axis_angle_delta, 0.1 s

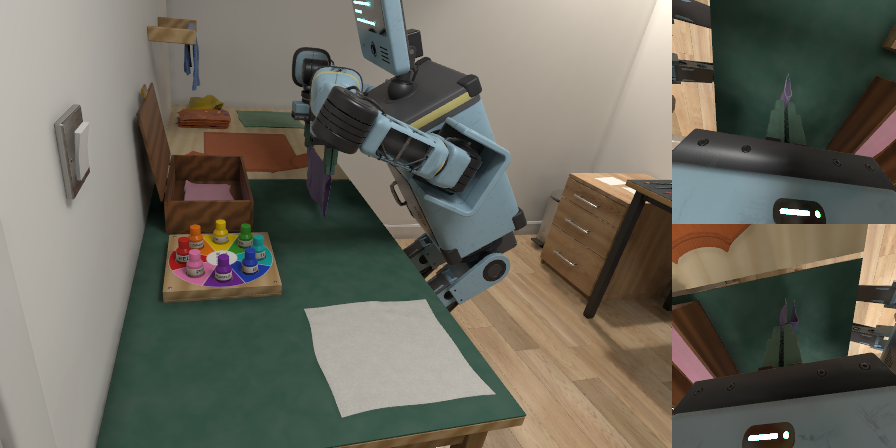R 349 -168 146, 0 0 -100, -99 -12 0, 3. L 326 57 145, 0 0 -100, 99 11 0, 2. Base. Camera 565 1166 551, -22 -87 -44, -98 19 11

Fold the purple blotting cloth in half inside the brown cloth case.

right position: 0.1 0.0 2.1; rotation: -0.96 0.27 -0.02 0.4; gripper: 0.3
left position: 0.0 0.0 2.1; rotation: 0.97 0.22 -0.06 0.2; gripper: 0.3
base: 0.0 0.0 0.0
